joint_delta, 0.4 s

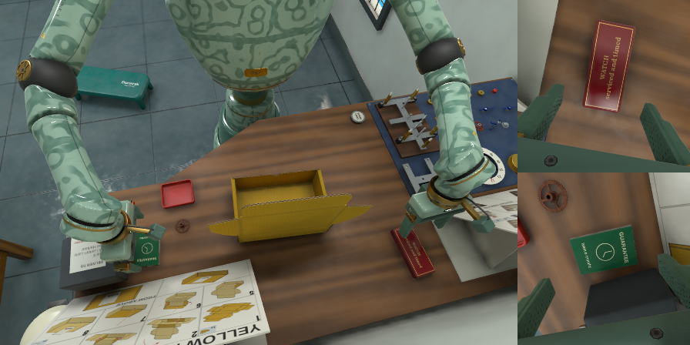R joints 58 38 -59 70 97 -107 -30, 529 -316 86, -2 -1 -100, 100 0 -2, 110. L joints 46 36 -38 75 71 -98 57, 573 344 91, 27 5 -96, 13 -99 -1, 82. Torso joints 431. Base. Camera 710 -75 757, -43 7 -90, 12 99 2

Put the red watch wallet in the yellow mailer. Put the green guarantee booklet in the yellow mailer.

R499498500496496503497500 L512472494433468542468500 B500500500
